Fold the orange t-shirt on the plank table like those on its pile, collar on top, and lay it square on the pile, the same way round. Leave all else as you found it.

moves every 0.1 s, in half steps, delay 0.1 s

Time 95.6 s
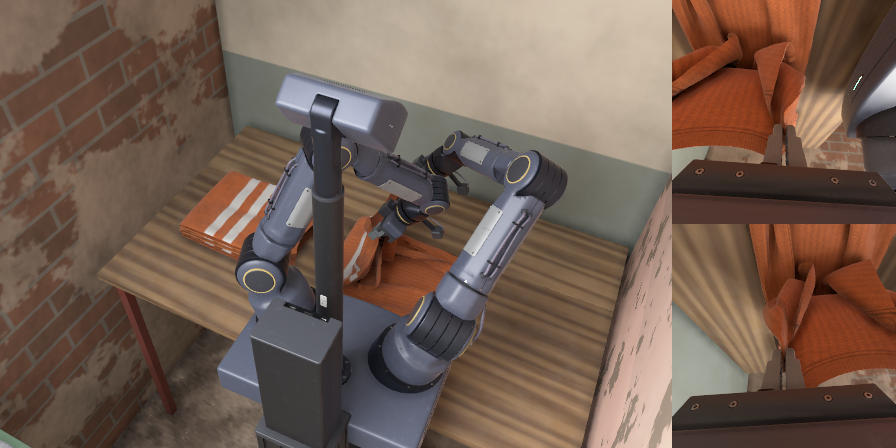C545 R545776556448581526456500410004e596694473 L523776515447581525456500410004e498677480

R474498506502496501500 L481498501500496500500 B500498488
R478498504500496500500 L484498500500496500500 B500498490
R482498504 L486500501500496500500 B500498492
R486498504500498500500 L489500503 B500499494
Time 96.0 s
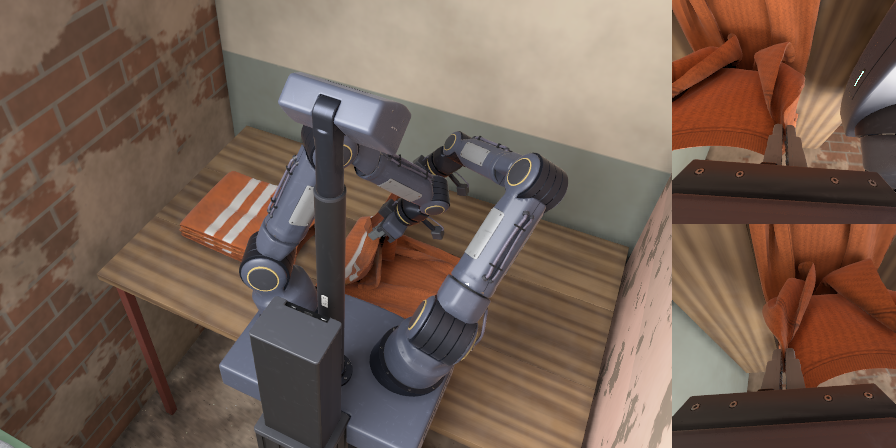C545 R544776556447581526456500410004e597695473 L523776515447581526456500410004e498677480

R490498502 L493498501500498500500 B500499495
L494498499
hold
hold
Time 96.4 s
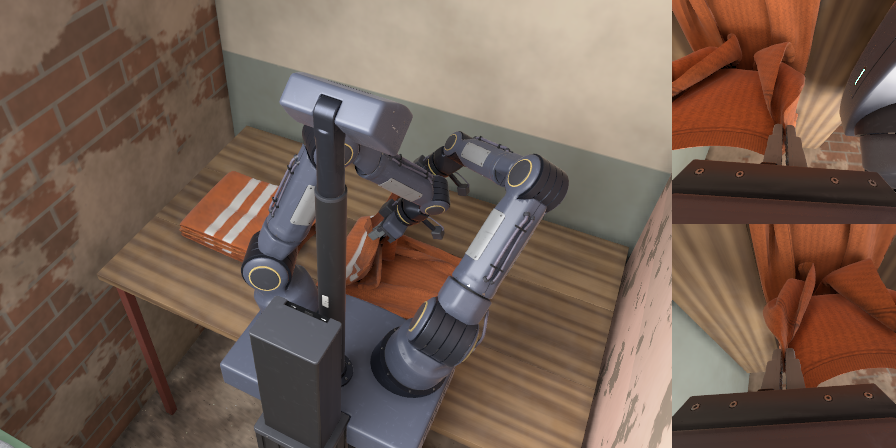C545 R545776555447581526455500411004e597695472 L523776515447581525456499410004e499676480

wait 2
R499500497 L499500497
R508508493501500503500 L508508493501500503500
R519518490503500504500 L519518490503500504500
R527524487504500505500 L525524486504500505500
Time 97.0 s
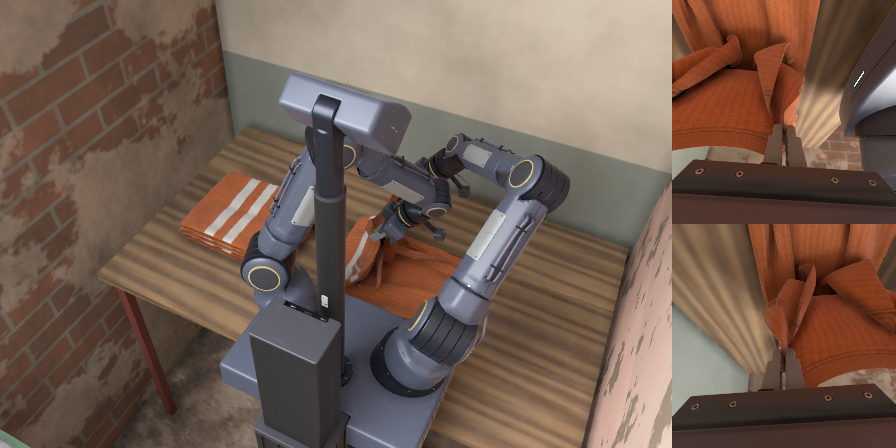C545 R545776555447580526456500410004e598696472 L524776514446580526456499410004e500677480

R528526486503500506500 L527528483503500504500
R530528482503500506500 L530530482502500505500
R533532481503500506500 L533532481503500506500
R533534481503500506500 L534536479505500507500
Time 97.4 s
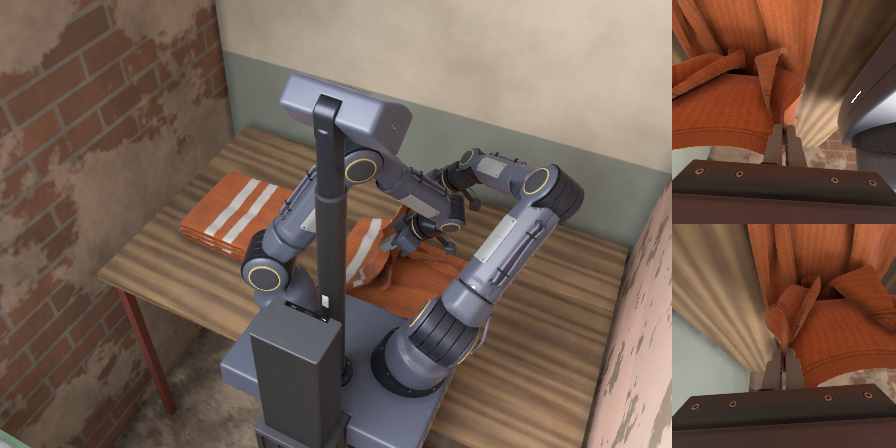C545 R553783551443577529456500410004e605699469 L531783511443577528456500410004e510682478

R534536482502500508500 L535538480503500506500
R535540480502498508500 L534538482503500506500
R536542479503500506500 L535540480503500506500
R535542480505500507500 L536542479503500506500
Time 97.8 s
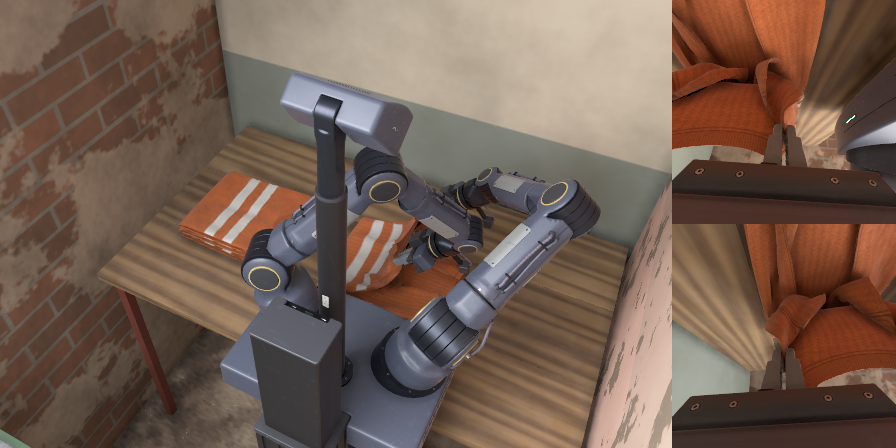C545 R560791548439573530456500410004e614706466 L539791507439573530456500410004e522691474

R535542480505500507500 L535544480505500507500
R537542481502500508500 L534542482505500507500
R535542480502500508500 L535544480503500506500
R533540481503500506500 L533542481503500506500
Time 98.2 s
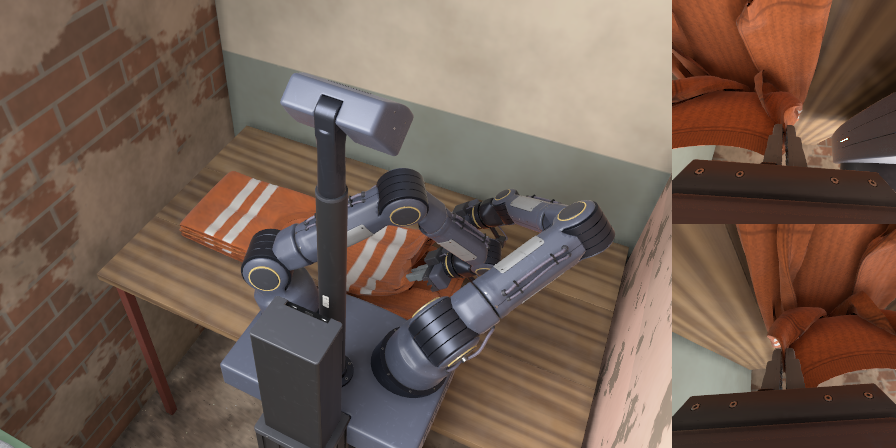C545 R570802543434568532456500410004e622716463 L548802502434568533456500410004e533704471

R532540483503500506500 L530542482503500506500
R531540485503500506500 L529540484503500506500
R528538486503502506500 L528538486503500506500
R525536484503502506500 L525536486502500505500
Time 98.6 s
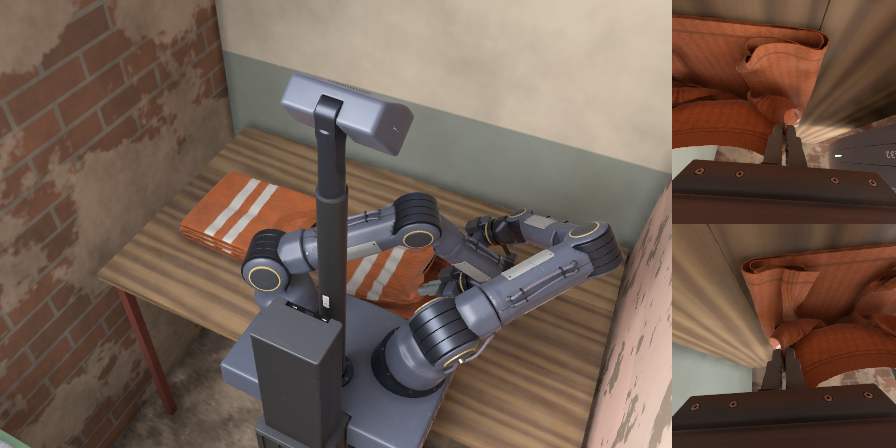C545 R576810540431564533456500410004e629726459 L555810499431564534456500410004e541717469

R524532485504500505500 L521532486502500505500
R522528489503500504500 L518528487503500504500
R516524491501500503500 L516526491503500504500
R508514493501500503500 L510516494
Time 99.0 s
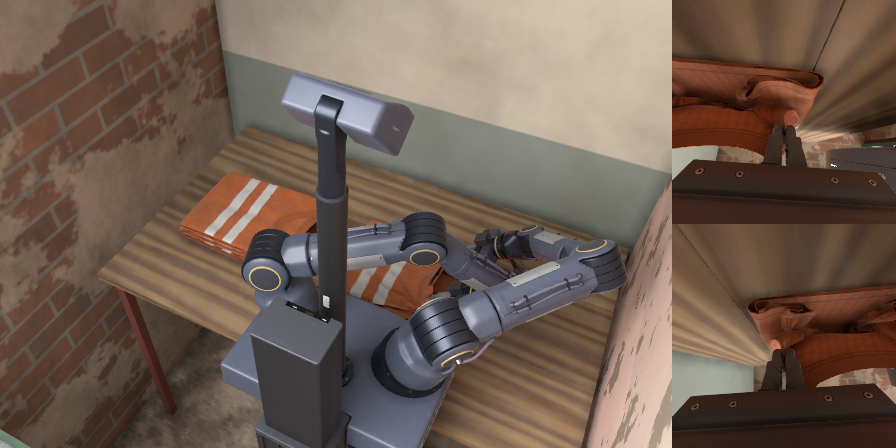C545 R583818537428559535456500410004e633735455 L561818496428560535456500410004e546729467

hold
hold
hold
hold
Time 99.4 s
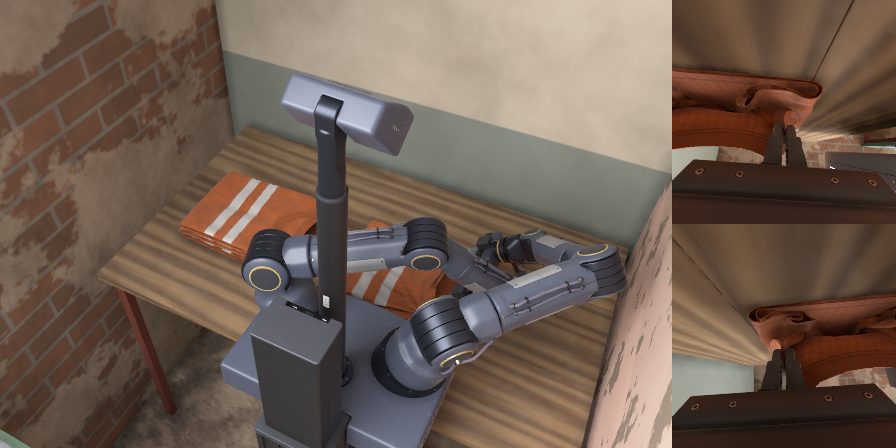C545 R583819536427559536456500410004e634737454 L562820496427559535456500410004e547732467

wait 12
R501502498 L501502498502500501500
R504504497501500503500 L505504496501500503500
R507506495503500504500 L506506494503500504500
R509508496503500504500 L506508494503500504500
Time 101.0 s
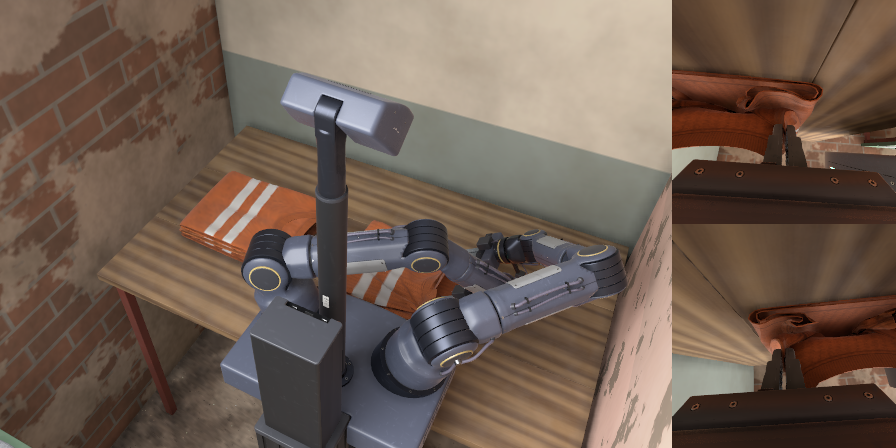C545 R584820536427558536456500410004e634738454 L563820495427558536456500410004e547734467

R509508496503500504500 L507508495502500505500
R507508495503500504500 L507508495502500505500
R507506495503500504500 L505506496503500504500
R506504497501500503500 L504504497
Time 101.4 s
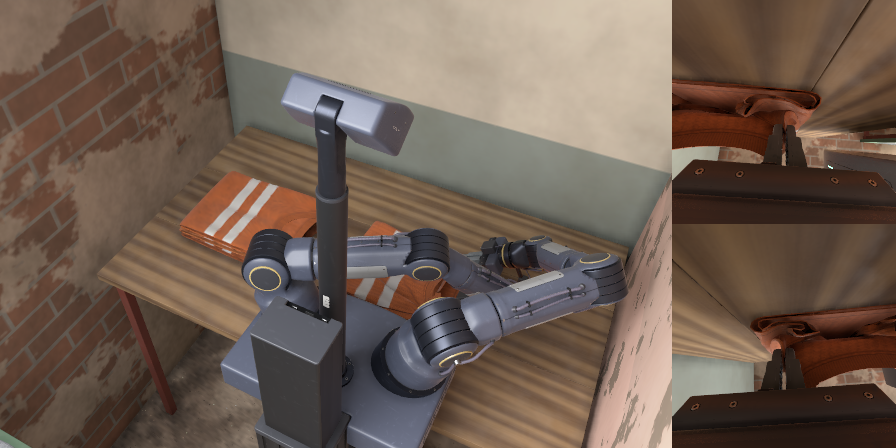C545 R586822535425555537456500410004e635742452 L565822494425555537456500410004e548741467

L501502498502498501500
R498500499
L496500498500500500500
hold
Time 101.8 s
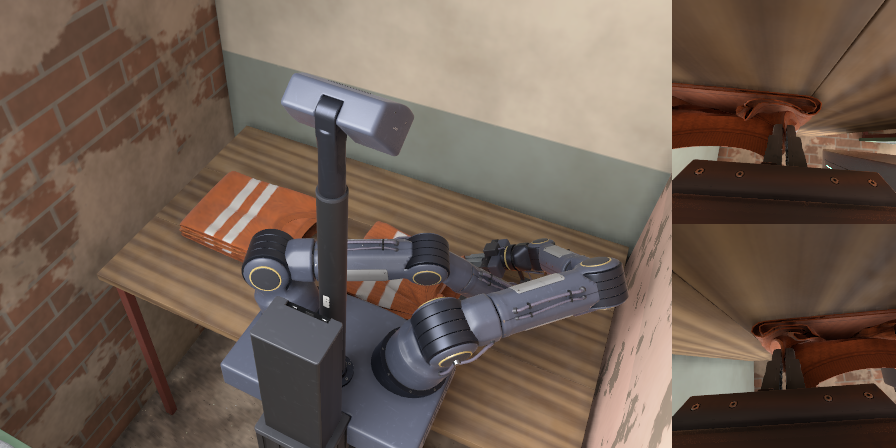C545 R587823535424554537456500410004e635743452 L566823494424553537457501410004e549744467

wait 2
R498498499
hold
R498498499500500500510 L498498499500500500510
R499498502502500501506 L497498496500500500506
R501498503502502501513 L497500494500500500513
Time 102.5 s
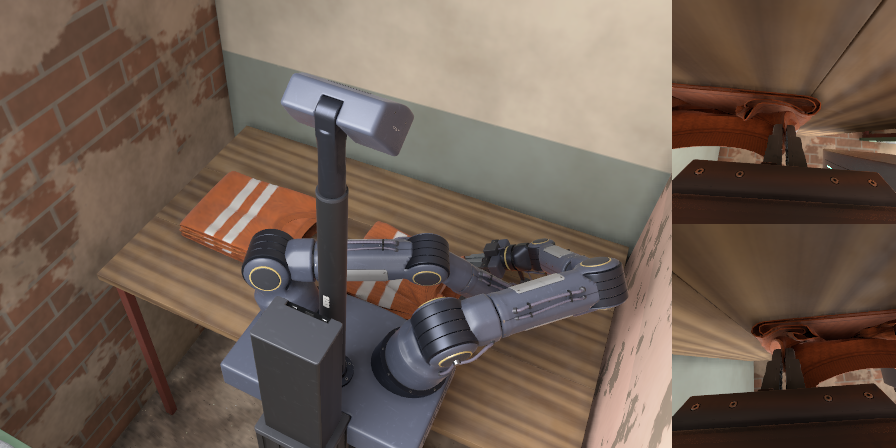C545 R587823535424553537457500410004e635743452 L566823494424553537456500410004e549744466

R503498504 L498500492
R504498505500500500515 L497500489498500499512
R504498505 L497498489
R505498503498500499509 L499498488500500500506
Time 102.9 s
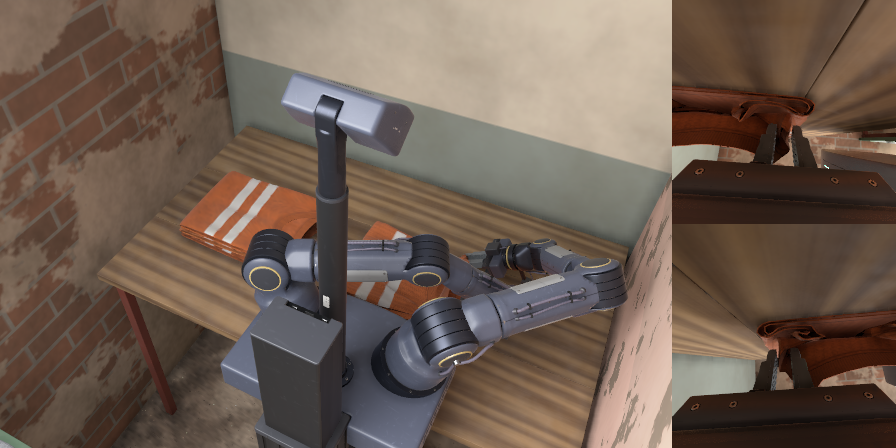C545 R589823536424553538456500410023e636744452 L566823492424553537456500410022e549744466

R511498501499500497500 L503498486499500497500
R516498500498500495504 L507498483497500496504
R519496499498500495500 L508496481497500494500
R521496500497500494500 L509496480497500494500
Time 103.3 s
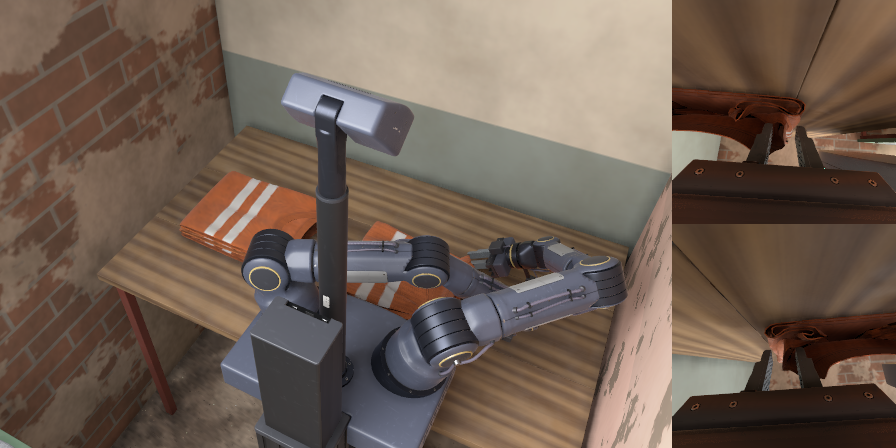C545 R592823536425555537456500410030e635743452 L567823489425555536456499410029e549743465

R520496501497500494500 L509494480497500494500
R517494502496500491500 L509494480496500491500
R514492503496500491500 L508492477497500489500
R513490505496500491500 L506492476496500491500
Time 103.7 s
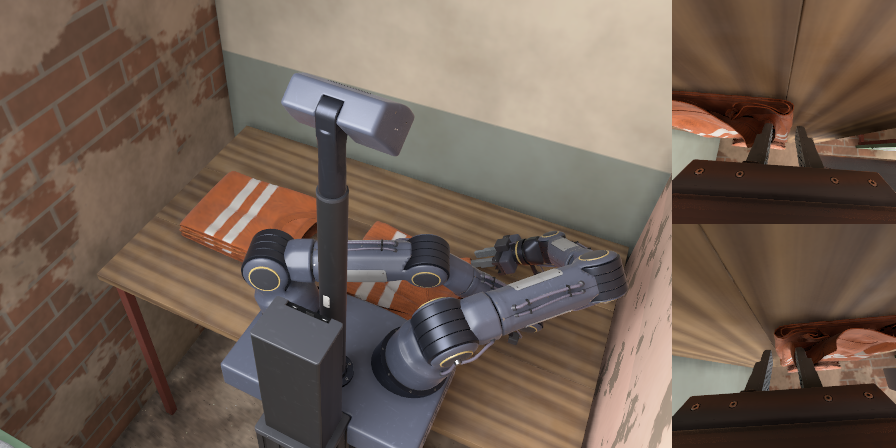C545 R597822537428560535456500410030e634740453 L570822485429561535456500410029e548741463

R516488504495500488500 L504490475494500490500
R515488506495500488500 L504490475495500488500
R509492505 L501492485
L498496495
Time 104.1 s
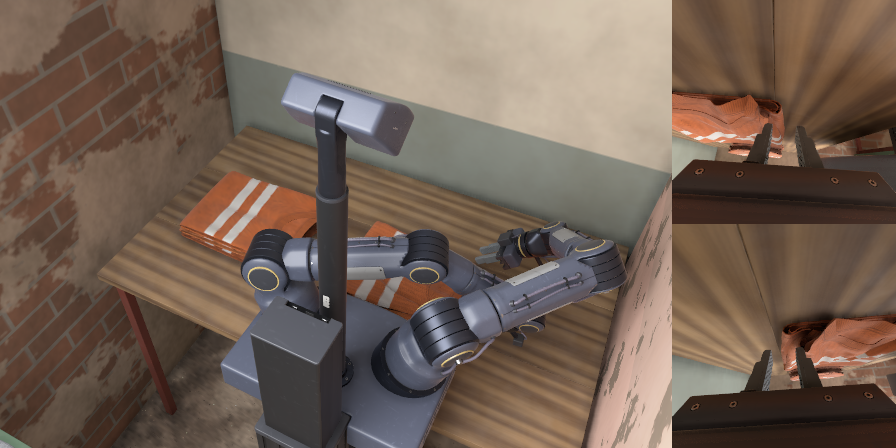C545 R600820538433566533456500410030e633735455 L571820480433566533456500410029e547735461

hold
hold
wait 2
R496498500
hold
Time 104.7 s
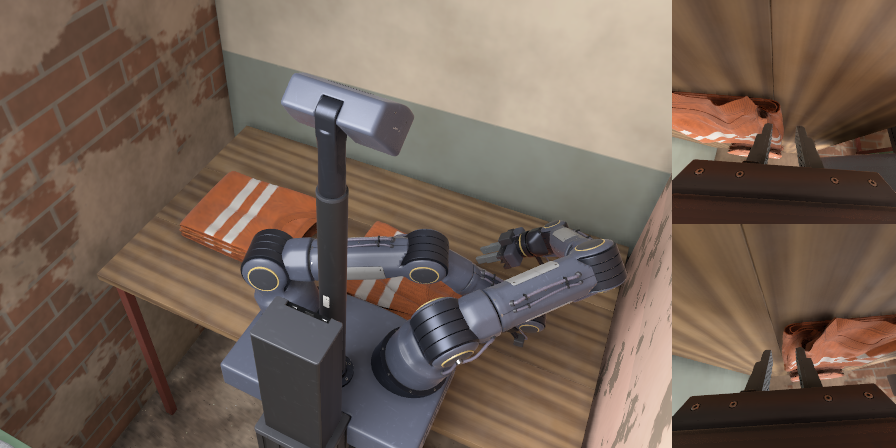C545 R600820538433566533456500410030e633735456 L571820479433567533456500410029e547735461

hold
R496498498
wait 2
R498486499493506496500 L495488504493506496500
R497474496485512494503 L493474510485512494503
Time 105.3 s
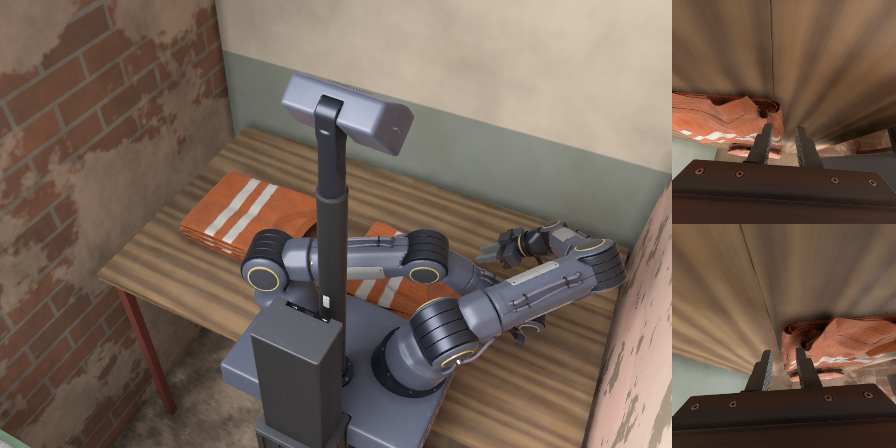C545 R600820538433566533456500410030e633735456 L571820479433567533456500410029e547735461

R496470495483514493500 L490468510483514493500e486442522
R496472495483514493504 L490470510485514494504
R497472496483514493500 L492472511485514494500
R496472498483514493500 L492472511483514493505
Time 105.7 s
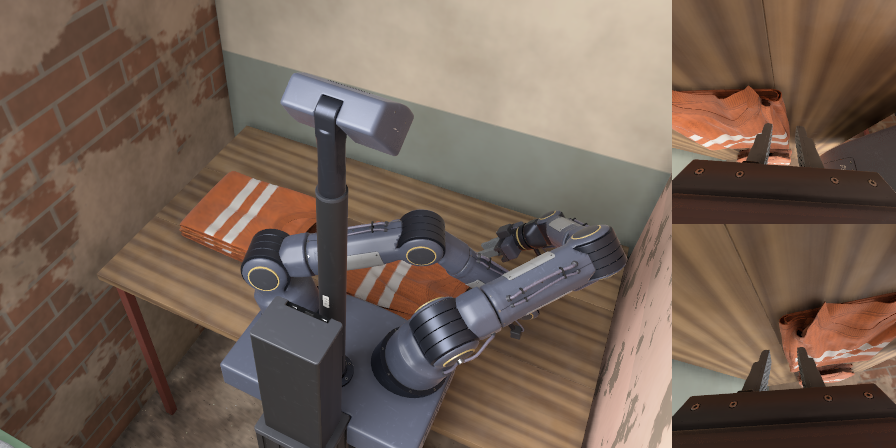C545 R600815538438572531448493415034e629725457 L570815481438572531448493415029e543723464

R496472498483514493500 L489474512483514493500
R497474496483512493500 L489476512483512493500
R497476496483512493500 L490476510483512493500
R496478498483514493504 L490478510485514494503
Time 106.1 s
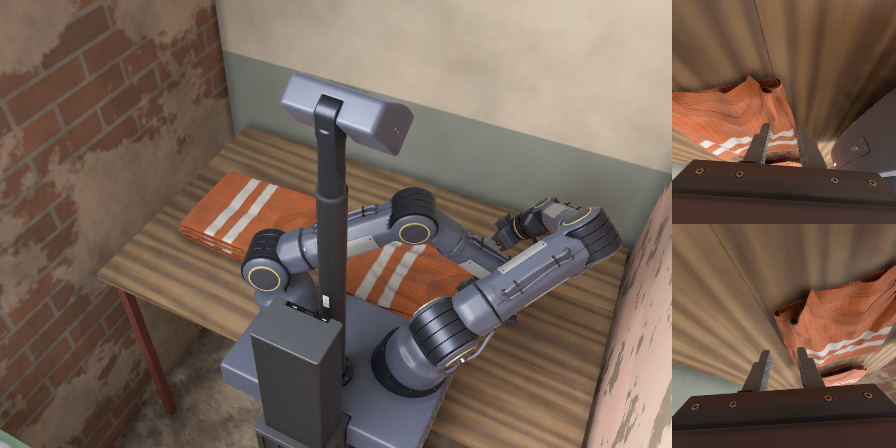C545 R600809537446580527438484423034e624715459 L568809484446580527438484423034e539713469

R495480497485520494500 L488480510488520493500
R495480497488526493505 L487480511488528493500
R497480496490528493500 L488480510488530493500
R497480496489530494500 L488482510488530493503
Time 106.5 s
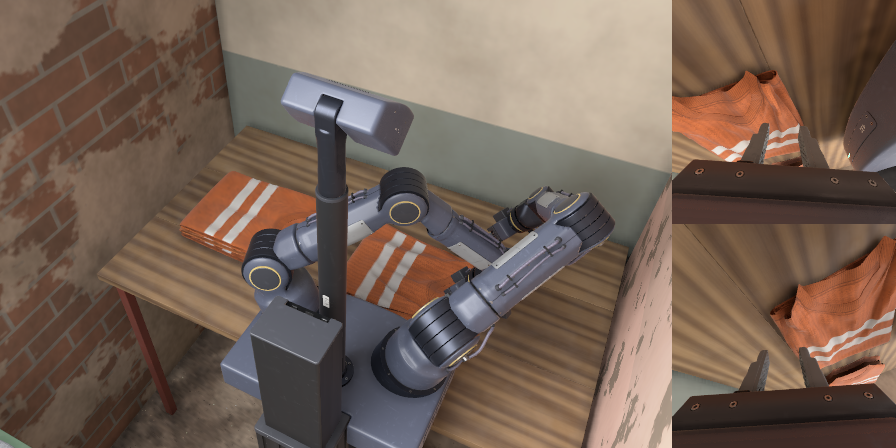C545 R599805537454585525427479435039e618707460 L566805487454585526426480436037e533704473

R496482498488530493500 L487482511489528494500
R496482500488530493503 L487482511489528494500
R496480500488530493500 L487482511488530493500
R495482497488528493500 L485482510488530493503
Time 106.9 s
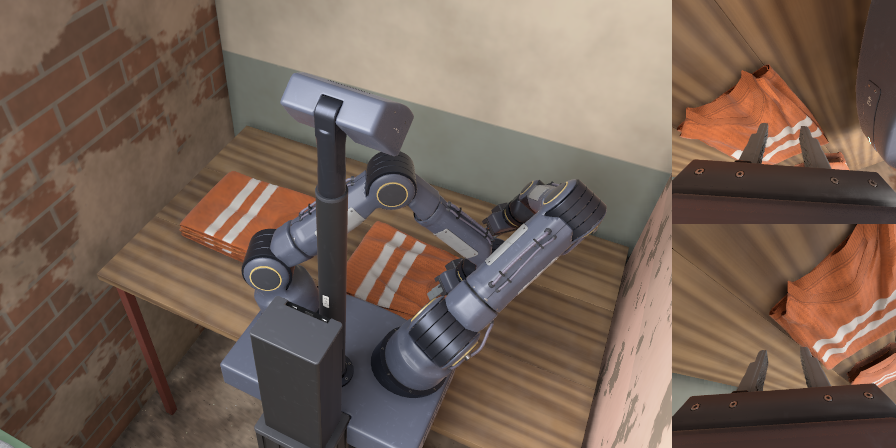C545 R599801536464589527413479456042e611699460 L564801490464589527413479456040e527696477

R494482499490528493500 L485482510489528494500
R494482499490530493503 L487482511489530494500
R494482499488528493500 L488482510488528493500
R496482500488528493500 L485482510488528493503
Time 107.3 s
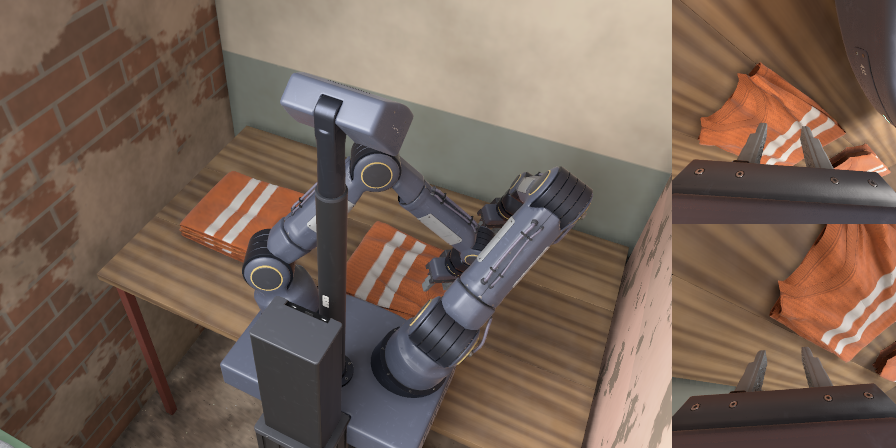C545 R598797536475593526404480479045e603693461 L562797492475593526404480479043e519689482

R494484499488530493500 L485484510489530494500
R492484498488530493503 L485484510490528493500
R494484499488530493500 L486484509489528492500
R494484499489528494500 L485486510488530493503
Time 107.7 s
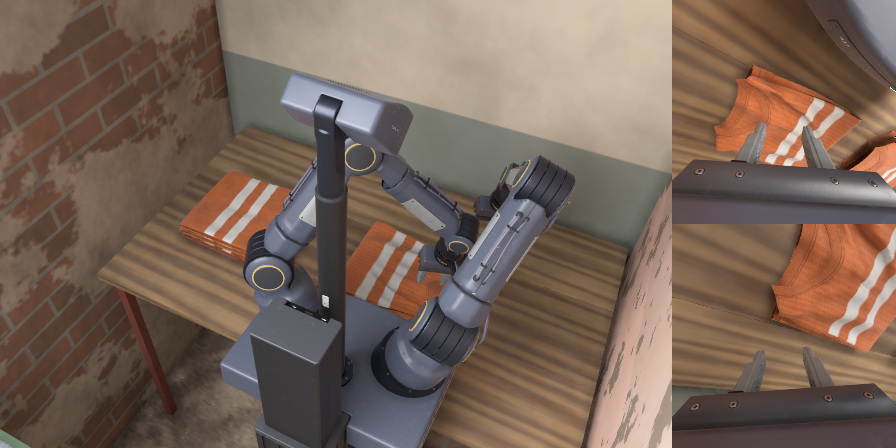C545 R598794536485596522401484502048e595688463 L559794494485596522401484502046e511684488

R494486499489528494500 L485486510488530493500
R494486499488530493503 L485486510489528494500
R493486501488530493500 L485486510489528494500
R493486501488530493500 L485486510488530493503e460496542
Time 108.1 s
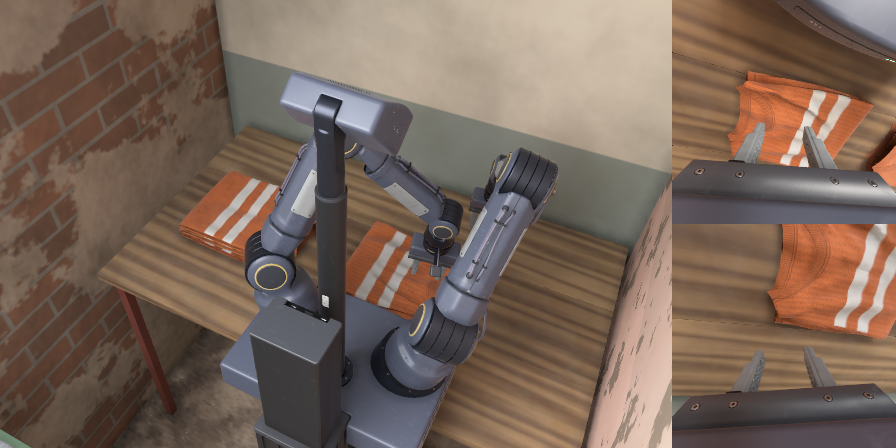C545 R597791536492598517403489522051e588685466 L557791497493598517403490523049e502680494

R493488501488530493500 L485488510488530493500
R493488501489530492503 L483488511488530493500
R493488501489528492500 L484488509489528494500
R493488501489528494500 L485490508489528494503
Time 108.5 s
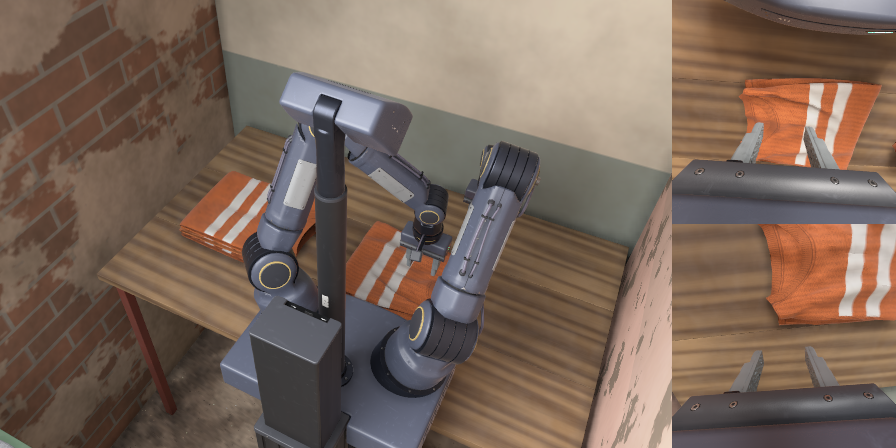C545 R596788537502600507412498548054e581685469 L553788500502600507412498548052e493679503

R494492499489530494500 L485492510488530493500
R494492499488530493503 L484492509488530493500
R491492500488530493500 L484492509488530493500
R493492501488528493500 L484492509489530494500
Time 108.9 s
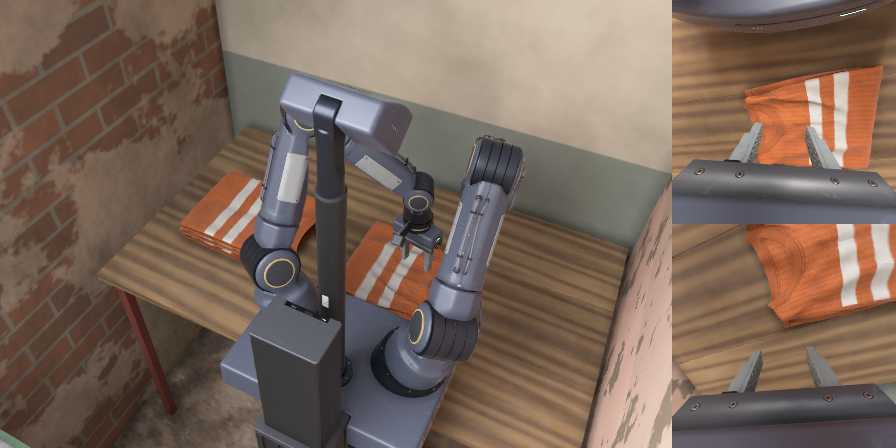C545 R595786537507600497425507566057e575686474 L550786502507600497425507566055e484680509

R493494501488528493500 L484492509489528494500
R493494501489528494500e474514527 L485494508489526494503
R496496500495516497500 L489498503493518496500
R498498499498504499500
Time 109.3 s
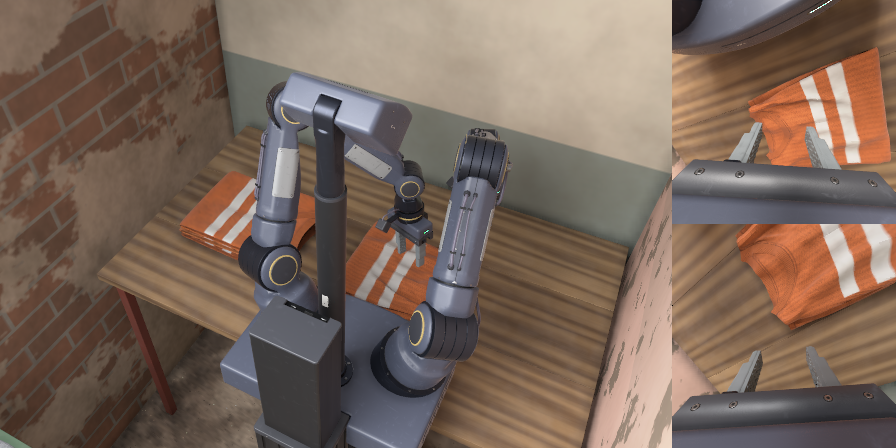C545 R593785537510599486442517580057e570688479 L547785504510599487441517579055e477681515

hold
hold
hold
hold
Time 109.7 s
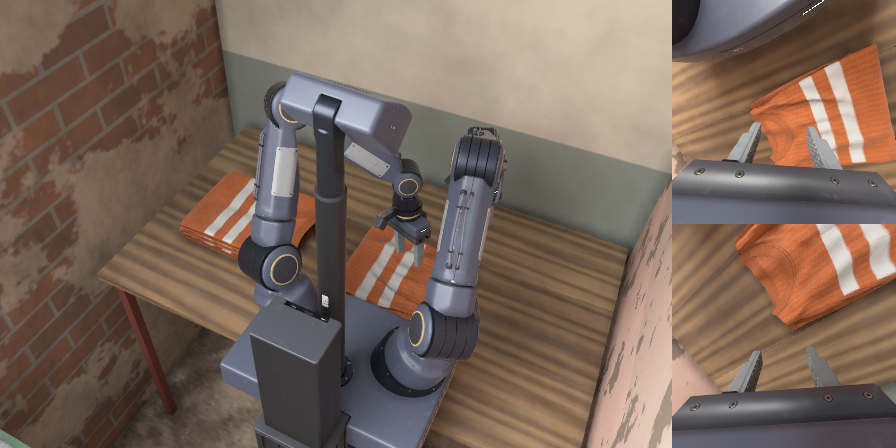C545 R593785538510598485443518581057e569689480 L546785504510598486444518581058e477681516

L498498499
R499498497
R502498496
hold
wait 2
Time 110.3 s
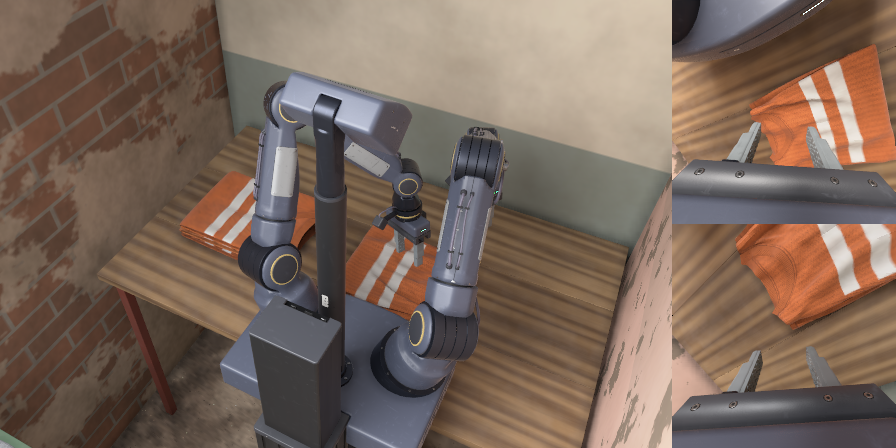C545 R594785537510598485443518580057e569688480 L546785505510598486444518581058e477681516

B500500503
B499500514
B499500528
B498500542
B497501554
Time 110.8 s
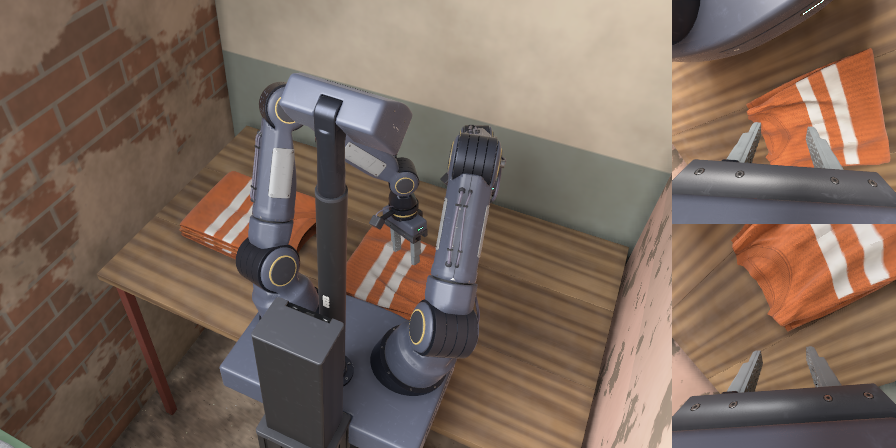C545 R589785541510598486440518578057e567688482 L543785506511598486440518578058e473681514

B497501562
B497501570
B497500571
B496500569
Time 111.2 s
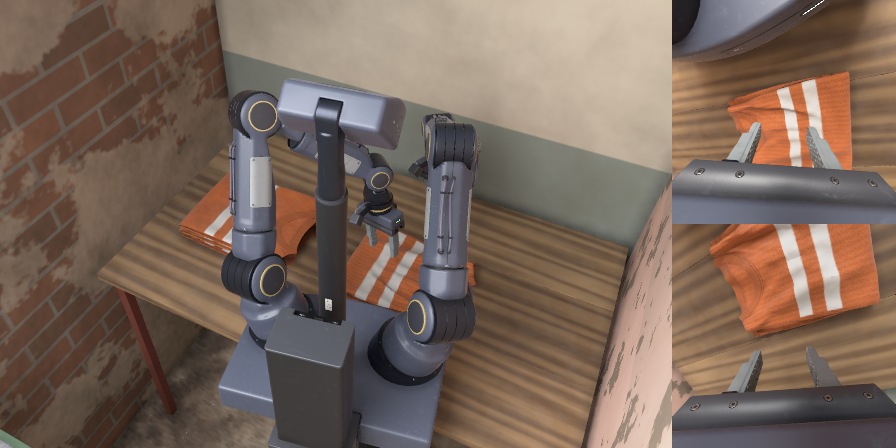C545 R567785554513598488426518565057e557688493 L529785511513598488427518566058e458681506

B497500565
B497501560
B498501548
B498500536
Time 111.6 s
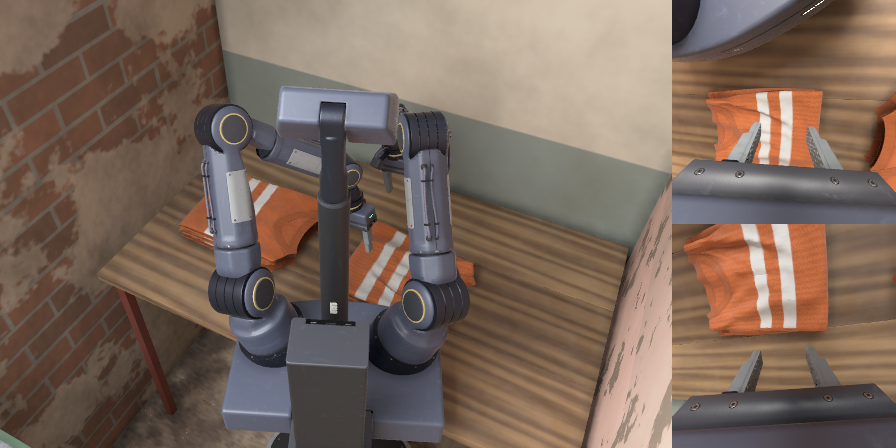C545 R542785563515598491415518549057e544688501 L513785514515598491415518550058e445681495

B499500522
hold
hold
R500516500 L500516500 B500500500
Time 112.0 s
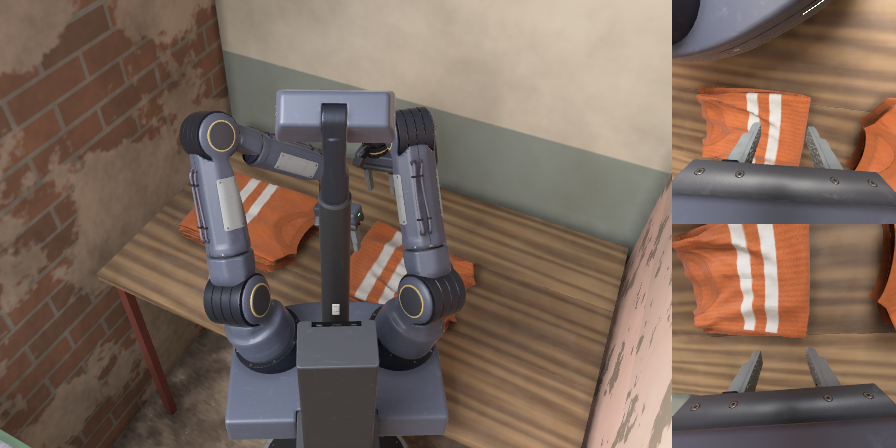C545 R532785565516598492411518543057e539688503 L507785514516598492412518543058e440681490

R498534499 L497534501
R498548499 L496548503
R500552500500500500503 L497554505
R499558502 L497558505
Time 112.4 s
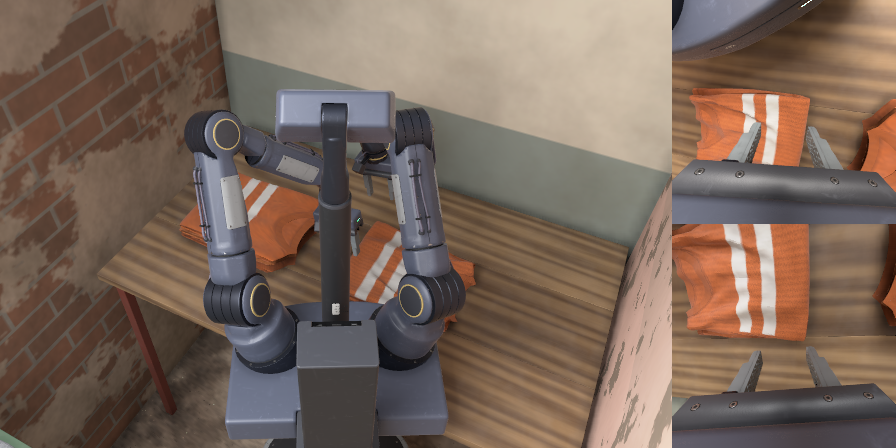C545 R532791566516598492411518543057e537691506 L506791514516598492412518543058e443683494

R497560501501500498500 L495560504499500497503
R497564501 L495564504
R497564501 L495564504
R500558500 L497558505
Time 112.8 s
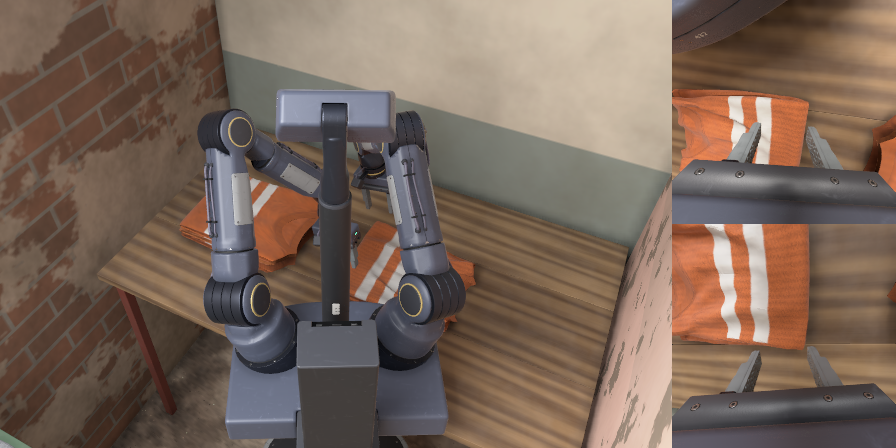C545 R532805566517598492412519543060e534697512 L506805516517598491412519544058e447689502

R500554500 L497554505
R497546501500500500500 L496546503
R497538501500500500503 L496540503
R500522500 L500522500
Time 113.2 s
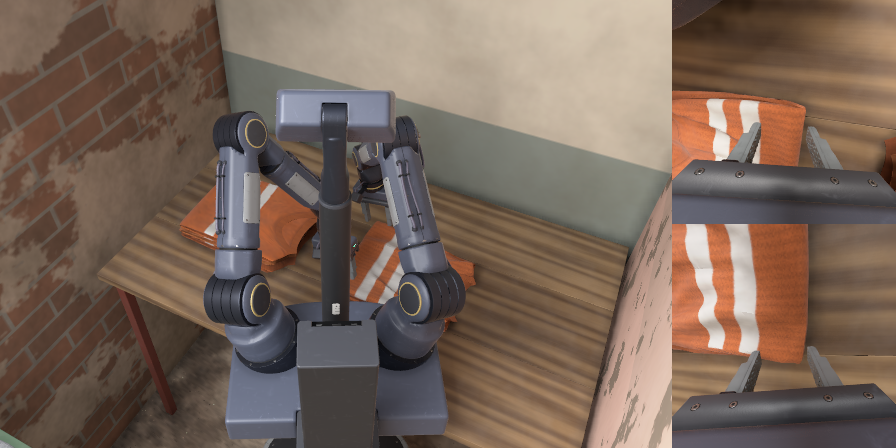C545 R531818567517598492412519543060e532704517 L505818517517598491412519543058e452696509

hold
hold
hold
hold
